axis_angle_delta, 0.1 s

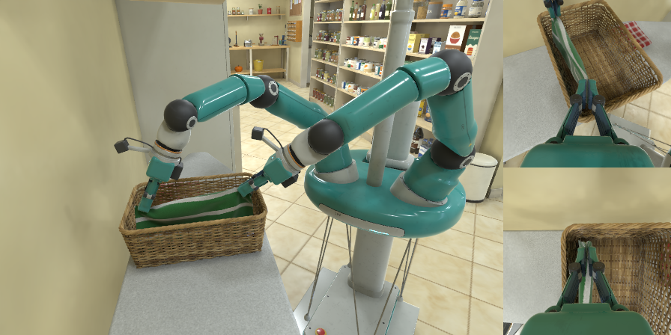R 708 -374 1043, 37 -29 -88, -68 -73 -4, 3. L 545 -196 1063, 26 -73 -63, -94 -33 0, 2. Camera 1051 191 1426, -73 -53 -43, -58 82 -3

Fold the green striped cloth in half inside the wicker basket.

right position: 0.9 0.0 0.4; rotation: -0.29 -0.51 0.81 2.5; gripper: 0.6
left position: -0.2 0.2 0.2; rotation: 0.53 -0.04 0.85 1.6; gripper: 0.0
